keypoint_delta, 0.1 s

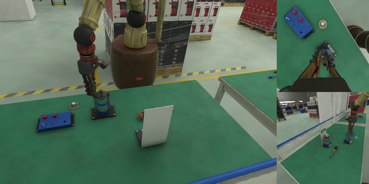R -206 527 695, 0 100 0, 33 0 94, 13. Base. Camera 677, 3 60 80, 100 -4 0

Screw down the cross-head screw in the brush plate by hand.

R500500497518500498481500500
